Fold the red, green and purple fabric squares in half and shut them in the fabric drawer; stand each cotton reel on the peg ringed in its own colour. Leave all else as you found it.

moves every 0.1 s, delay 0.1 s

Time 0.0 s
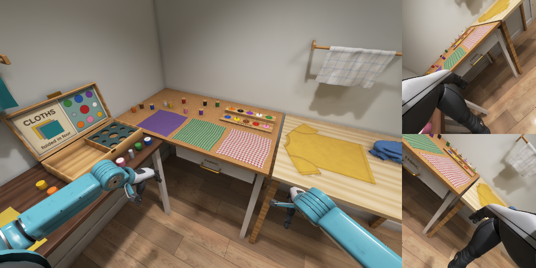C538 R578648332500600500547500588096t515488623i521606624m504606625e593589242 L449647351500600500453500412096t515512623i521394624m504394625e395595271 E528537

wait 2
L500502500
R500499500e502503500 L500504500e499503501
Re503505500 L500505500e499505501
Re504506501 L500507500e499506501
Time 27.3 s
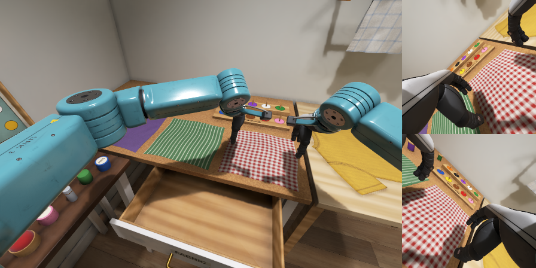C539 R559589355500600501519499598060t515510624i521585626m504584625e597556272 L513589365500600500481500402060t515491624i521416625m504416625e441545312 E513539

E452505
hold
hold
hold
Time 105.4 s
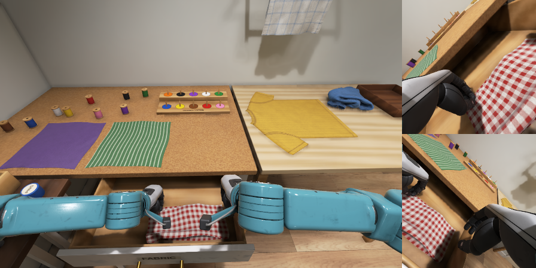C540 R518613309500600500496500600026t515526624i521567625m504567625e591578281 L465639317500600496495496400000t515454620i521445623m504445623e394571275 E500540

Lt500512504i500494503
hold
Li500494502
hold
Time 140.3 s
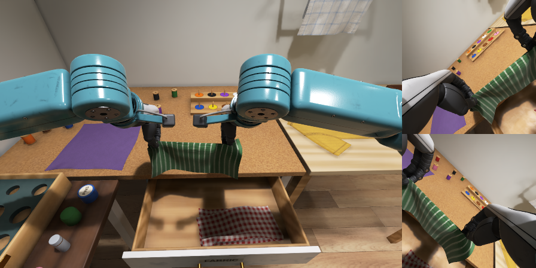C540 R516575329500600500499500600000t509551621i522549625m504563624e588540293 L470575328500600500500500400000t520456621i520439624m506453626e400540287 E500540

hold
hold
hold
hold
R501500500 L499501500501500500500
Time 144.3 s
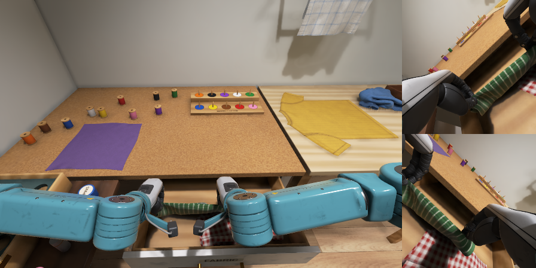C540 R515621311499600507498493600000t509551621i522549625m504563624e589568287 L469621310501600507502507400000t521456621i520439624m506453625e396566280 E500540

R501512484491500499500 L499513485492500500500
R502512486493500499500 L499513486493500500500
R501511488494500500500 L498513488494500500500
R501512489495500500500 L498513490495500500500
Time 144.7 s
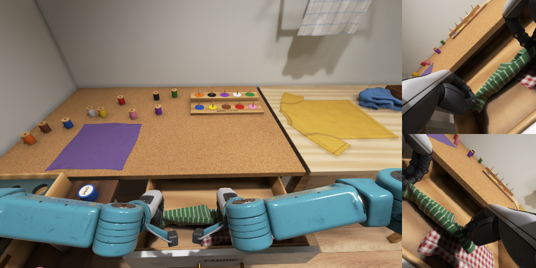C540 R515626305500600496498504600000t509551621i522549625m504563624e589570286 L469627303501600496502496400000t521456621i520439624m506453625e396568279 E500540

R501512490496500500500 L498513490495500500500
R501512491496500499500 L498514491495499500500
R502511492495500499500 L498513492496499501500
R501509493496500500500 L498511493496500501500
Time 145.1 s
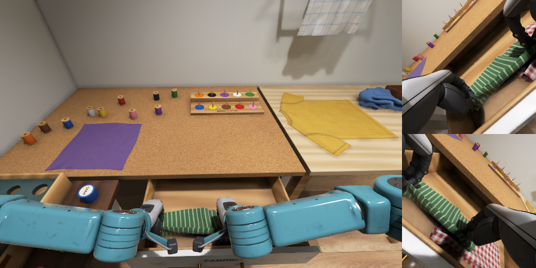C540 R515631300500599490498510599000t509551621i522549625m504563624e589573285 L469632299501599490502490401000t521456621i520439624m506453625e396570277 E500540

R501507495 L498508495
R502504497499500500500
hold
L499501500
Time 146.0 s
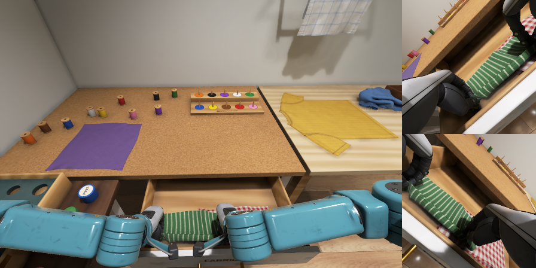C540 R515633298500599487498513599000t509551621i522549625m504563624e589574284 L469635297500599487502487401000t521456621i520439624m506453625e397572277 E500540

Rt506483503i499511500m500502500 Lt494511502i501497500m498486500
Rt506476504i499516501m500504501 Lt493518503i500494501m497479502
Rt507473505i499519501m500504501 Lt493520503i500492501m498483500
Rt504483502 Lt498511502i500495502
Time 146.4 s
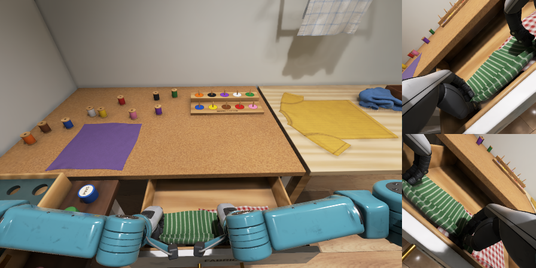C540 R516633298500599487498513599019t515531624i521563626m504567625e589574284 L469635297500599487502487401021t515471624i521434625m504435626e396572277 E500540

Rt501494500i500505500 Li500498500m500498499
Rt499500500i501500500 Lt501500500
Rt499502500i500499500
Ri500499500 Lt500499500
hold
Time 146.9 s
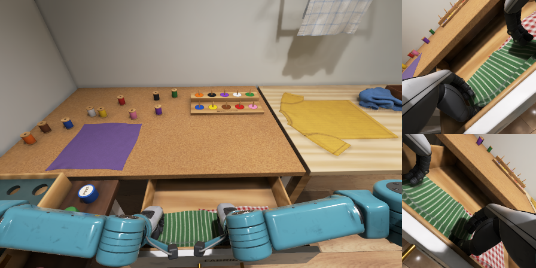C540 R516633298500599487498513599026t515526625i521567625m504568625e589574284 L469635297500599487502487401026t515474625i521432625m504433625e396571277 E500540

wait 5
R500497500 L500496500
R500493501 L500493500e499494503
R500489501 L499489501e499492504
R500487501e499491505 L500486502
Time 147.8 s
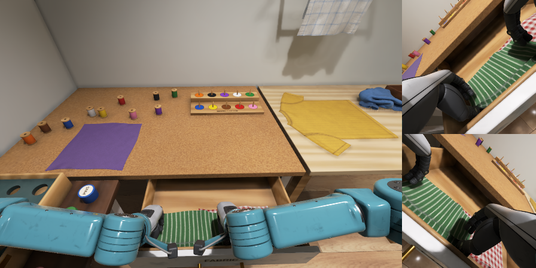C540 R516630298500599487498513599026t515526625i521567625m504568625e589573285 L469632297500599487502487401026t515474625i521432625m504433625e396569278 E500540

R500486501 L500485501
R500485502 L500484502
R500481504502500500500 L499480504502500500500
R500476506505500500500 L500474506505500500500
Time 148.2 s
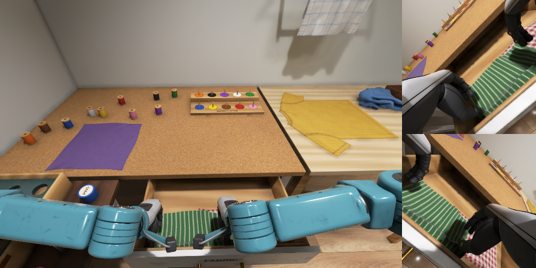C540 R516623299500599488498512599026t515526625i521567625m504568625e589569287 L469625298500599488502488401026t515474625i521432625m504433625e395566279 E500540

R500474507507500500500 L500471507507500500500
R500474508508500500500 L500472508507500500500e500487505
R500479506506500500500 L500477507506500500500e500488505
R500485505505500500500 L500484505505500500500e501492504
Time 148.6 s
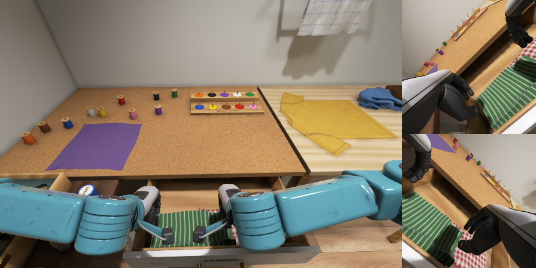C540 R516613303500600498498502600026t515526625i521567625m504568625e589565289 L468613302500600498502498400026t515474625i521432625m504433625e395561281 E500540

R501493503 L500491502
L500497501
R500500500
hold
R499499501t500498500i500502500m500502500 L500499501t500503500i500497500m500497500
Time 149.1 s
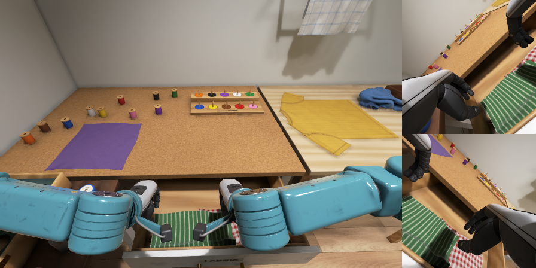C540 R516611303500600500498500600026t515526625i521567625m504568625e589564289 L468611302500600500502500400026t515474625i521432625m504433625e395560281 E500540

R499493505500501500500t500492500i500508500m500508500 L499493506500501500500t500509500i500492500m500491500
R498485510500502500500t500487500i500513500m500513500e496488505 L497485512500502500500t500514500i500487500m500486500
R496475516500504500500t500485500i500514500m500514500e493482508 L496476520500504500500t500514499i500486500m500486500
R494468522500505500500 L495469526500505500500t500509500
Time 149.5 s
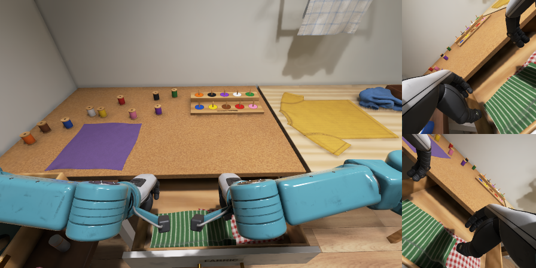C540 R515605308500600500501500600050t515515625i521579626m504580626e588560291 L467605307500600500499500400051t515486625i521420625m504420625e393555281 E500540

R493468525500505500500 L494468530500505500500t500505500
R492472528500506500500 L493471533500506500500
R491481529500506500500 L492480537500506500500
R490490530500507500500 L491490541500506500500
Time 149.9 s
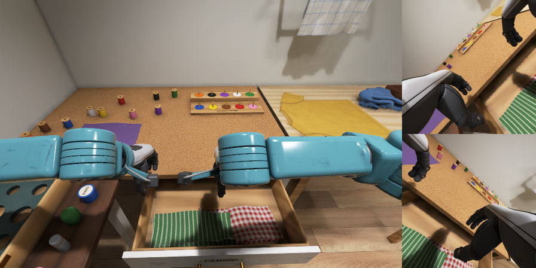C540 R511593319500600500510500600060t515509625i521584625m504584626e582553294 L465593321500600500490500400060t515491624i521415625m504416625e390548280 E500540

R489496532500507500500 L491497544501507500500e499494500
R488498532501507500500 L491499544501507500500
R488500532501506500500e480494505 L491500544501506500500
R488500532501506500500 L491500544501506500500
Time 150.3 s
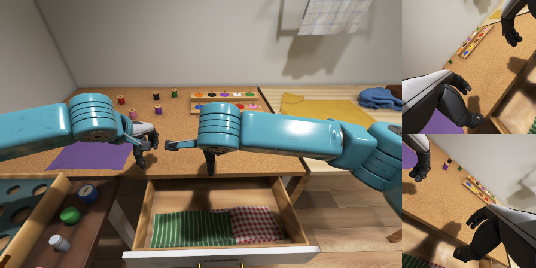C540 R506592333500600500520500598060t515509625i521584625m504584626e574551297 L461592340500600500480500402061t515491624i521415625m504416625e391546281 E500540

R488500532501506500500 L491500544501507500500
R488500532501506500500 L491501544500507500500
R488500532501507501500 L491501544500506500500
R489500532501507501500 L491500544501506500500
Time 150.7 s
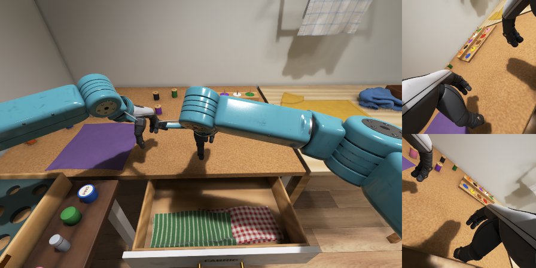C540 R501592347500600500529500596060t515509625i521584625m504584626e563550298 L457592359500600499471499404061t515491624i521415625m504416625e397547285 E500540

R489500532501506500500 L491500544501506500500
R489500531501506500500e469492499 L492501542501506500500
R490501525501505500500e473489499 L494501534501505500500
R493500518501503500500e479488499 L495501525501504500500
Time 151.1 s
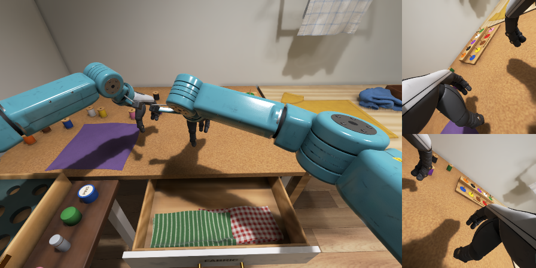C540 R497592359500600500538500593060t515509625i521584625m504584626e550547298 L453592376500600500463500407061t515491624i521415625m504416625e408547291 E500540

R497500510 L498501514
R499499504
hold
hold
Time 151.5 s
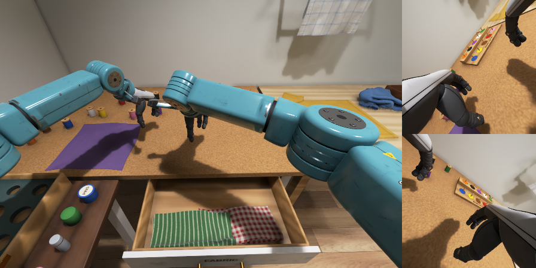C540 R496592362500600500539500592060t515509625i521584625m504584626e547545298 L452592380500600500461500408061t515491624i521415625m504416625e412547293 E500540

B500500501
R500500500500501500500 L500500500 B503500509
B508500523
B513499539
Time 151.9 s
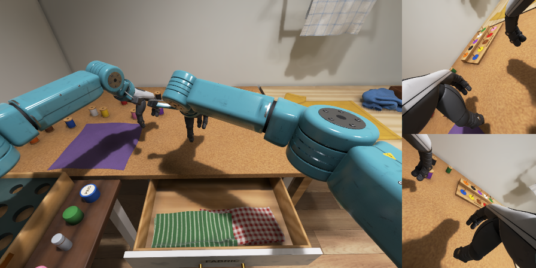C540 R496592362500600500539500592060t515509625i521584625m504584626e547545298 L452592380500600500461500408061t515491624i521415625m504416625e411547293 E500540

B517499552
B520500562
R500500500 B522500567
B522500567
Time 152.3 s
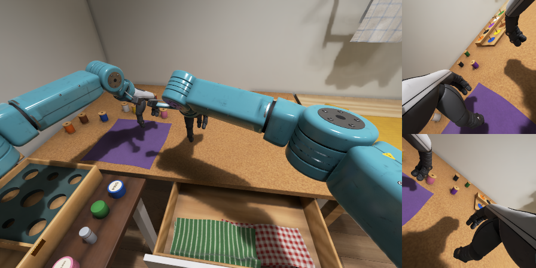C540 R496592362500600500539500592060t515509625i521584625m504584626e547545298 L452592380500600500461501408061t515491624i521415625m504416625e412547293 E500540

B520499562
B517499553
B513500541
B508500527
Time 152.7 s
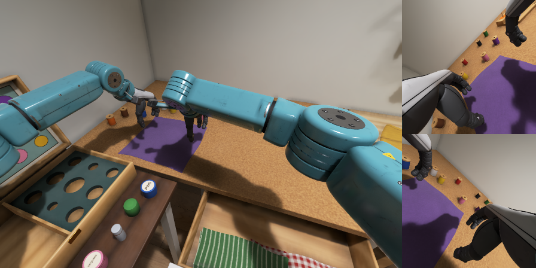C540 R496592362500600500540500592060t515509625i521584625m504584626e547545297 L452592380500600500461501408061t515491624i521415625m504416625e412547293 E500540

hold
hold
hold
hold
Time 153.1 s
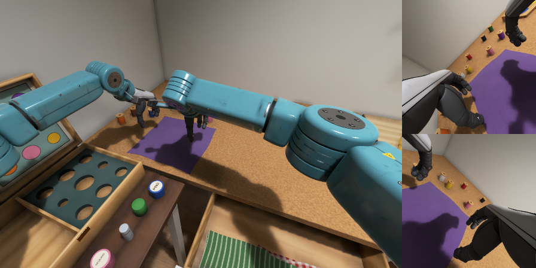C540 R496592362500600500539500592060t515509625i521584625m504584626e547545298 L452592380500600500461500408061t515491624i521415625m504416625e412547293 E500540

hold
hold
hold
R501506503 L501506503
R502513506 L502513506
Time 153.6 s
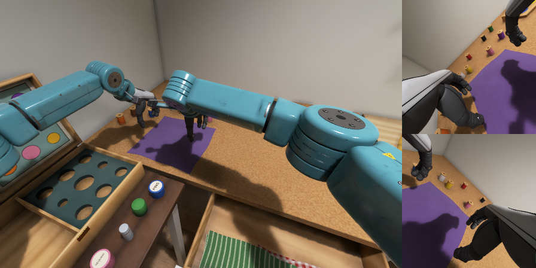C540 R496592362500600500539500592060t515509625i521584625m504584626e547546298 L452592380500600500461500408061t515491624i521415625m504416625e412547293 E500540

R503521510500499500500 L503521509
R504526513 L504526511
R504526511 L503526510
R502522508 L502522508
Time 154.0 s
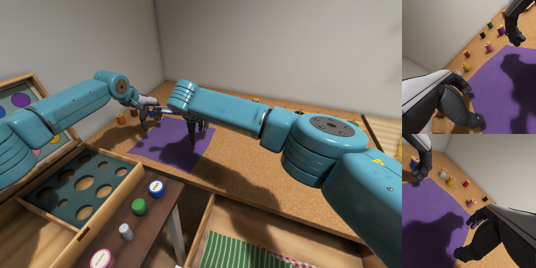C540 R497602366500600500539500592060t515509625i521584625m504584626e544551296 L454602384500600500461500408061t515491624i521415625m504416625e420552295 E500540

R502516505 L501516505500499500500
R501511502 L501511502
R500509501 L501509501
R499508500 L500508500
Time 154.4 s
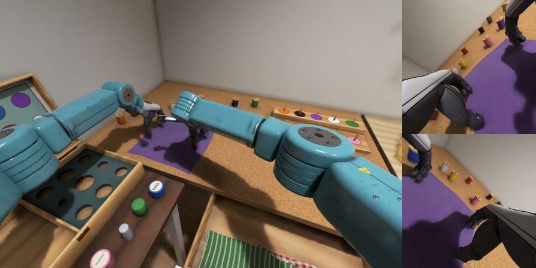C540 R498608368500600500539500592060t515509625i521584625m504584626e543554296 L454608386500600500462500408061t515491624i521415625m504416625e424554296 E500540

R500507500 L500507500
R500505500 L500505500
L500503500
hold
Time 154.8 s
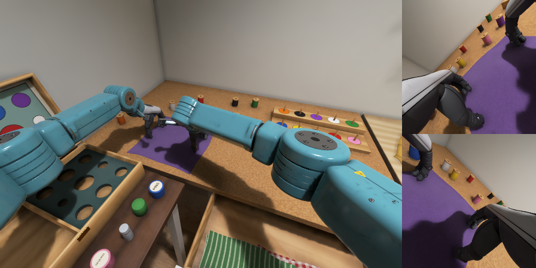C540 R498610368500600500539499592060t515509625i521584625m504584625e542554295 L454610386500600500462500408060t515491624i521415625m504416625e425555296 E500540

Rm500501500
hold
Rt500504500i500497500m500497500 Lt500496500i500503501m500502501
Rt500505500i500495500m500495500 Lt500494500i500506501m500505501
Li500505500
Ri500495500m500495500 Lt500495500i500504500m500505500
Ri500495500m500495500 Lt500496500i500505500m500506500
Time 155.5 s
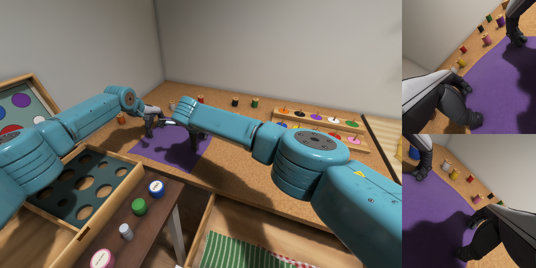C540 R498610368500600500539500592055t515510625i521579625m504581625e542554295 L454610386501600501462501408052t515486625i521421626m504418626e425555296 E500540

Rt500504500i500495500m500495500 Lt500496500i500505500
Rt500505500i500495500m500495500 Lt500496500i500506500m500501500
Ri500495500m500495500 Lt500496500i500506500
Rt500505500i500495500m500495500 Lt500496500i500506500
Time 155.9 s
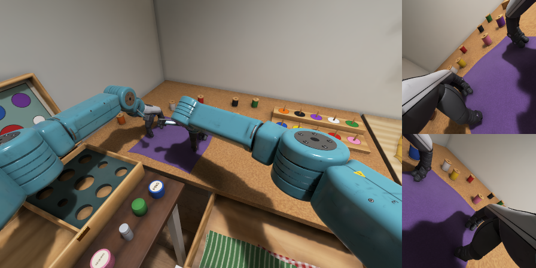C540 R498610368500600500539500592048t515512625i521573625m504577625e542554295 L455610386501600501462501408046t515483625i521427626m504419626e425555296 E500540

Rt500505500i500495500m500495500 Lt500495500i500506500
Rt500506500i500494500m500495500 Lt500495500i500506500
Ri500494500m500494500 Lt500494500i500506500
Rt500506500i500494500m500494500 Lt500494500i500506500m500501500
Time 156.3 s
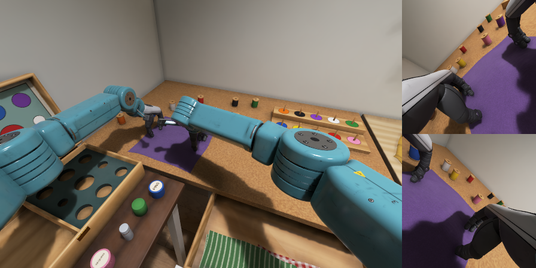C540 R498610368500600500539500592040t515515625i521567626m504573626e542554296 L454610386500600500462501408041t515481625i521434626m504418626e425555296 E500540

Rt500506500i500494500m500494500 Lt500493500i500506500
Rt500507500i500494500m500494500 Lt500498499i500506499
Rt500508499i500494499m500494499 Li500507500
Rt500508499i500494499m500493499 Li500506500
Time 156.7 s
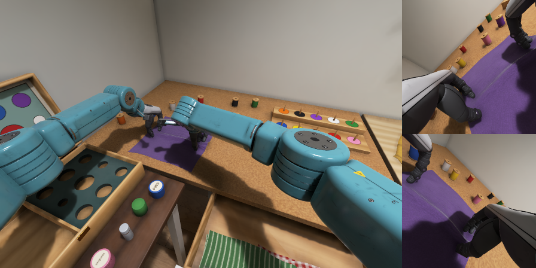C540 R498610368500600500539500592030t515519625i521559626m504568626e542554296 L454610386500600500462500408035t515479625i521441625m504418626e425555296 E500540

Rt500508499i500495500m500494499 Li500505500
Rt500502500m500495500 Li500507499
Ri500496500m500495500 Li500508499
R501503501500500500500i500495500m500495500 Lt501489498i499510496m500504499
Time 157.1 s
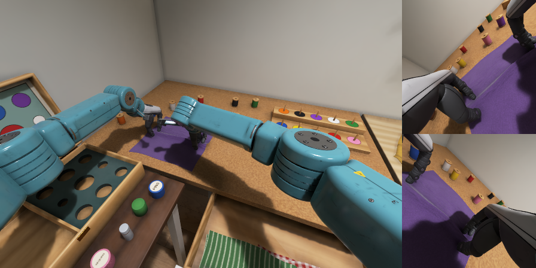C540 R498610368500600500539500592021t515522625i521554626m504561625e542554295 L454610386501600501462501408032t515479624i521445626m504419626e425555296 E500540

Ri500495500m500495500 Lt500498500i500503499m500503500
Ri500495499m500495500 Lt500496501m500505500
Ri500496499m500495500 Lt499499501
Rm500495499 Lt500496500m500505500
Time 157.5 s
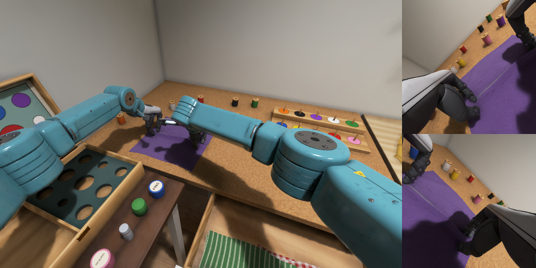C540 R497610368500600500538500592015t515521625i521548625m504555626e542554296 L454610386501600501462501408025t515474624i521450625m504420625e425555296 E500540

Rm500495500 Lt500494500m500499500
Rm500495500 Lm500499500
Rm500495500 Lt500495500
Rt501513498i499496498m500499499 Lt500494500
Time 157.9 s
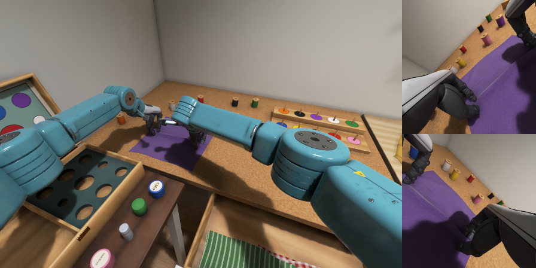C540 R498610368500600500538500592012t515521625i521547625m504550626e542554296 L454610386500600500462500408021t515470625i521449625m504421625e425555296 E500540

Rt502526494i498488495m500496497 Lt500494500
Rt503536488i497483491m501493495 Lt500493499
Rt503531488i498484491m501492495 Lt500492499
Rt503530488m500494497 Lt500491499
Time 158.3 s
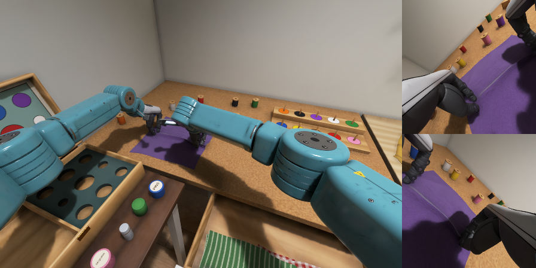C540 R498611368500600500538500592000t515532624i521543623m505544622e542555296 L454610386500600500462500408019t516468625i521449625m504420625e425555296 E500540

R501502501
Rm500494498 Lt500491499
Rt504530487 Lt500490499
Lt500488497i499504499m500503500
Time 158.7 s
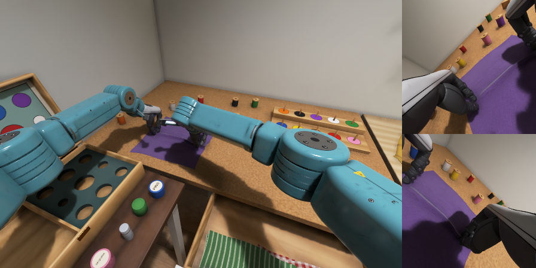C540 R498611368500600500538500592000t515532624i520544623m504543622e542555296 L454610386500600500462500408016t516466626i521449625m504420625e425555296 E500540

Rt504531487 Lt501476491i499512495m500507498
Lt503468485i498519491m500511498
Lt504469484i497520490m500510498
Rm501494497
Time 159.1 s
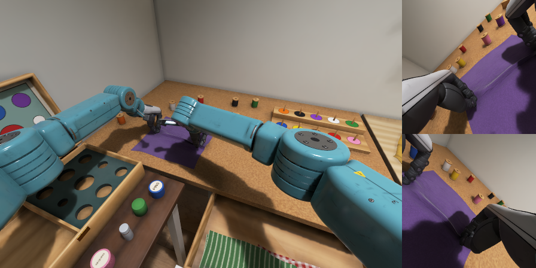C540 R497610368500600500538500592000t515533624i521544623m504542623e542555296 L454610386500600500462500408000t512452622i521452625m504429624e425555296 E500540

Lt507482491m500504499
hold
hold
hold
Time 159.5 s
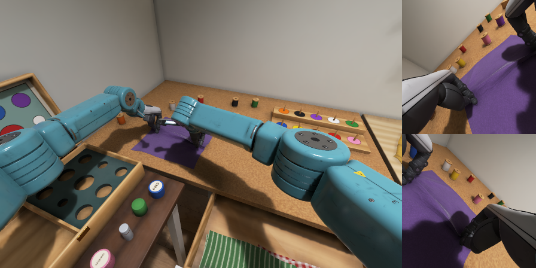C540 R498611368500600500538500592000t515533624i520544623m506543623e542555296 L454611386500600500462500408000t511444619i521457623m504431623e425555296 E500540

Lm500503499
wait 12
R501500501 L500499500
R501498501 L500497500
R500494500 L500494500
R500491500 L500491500
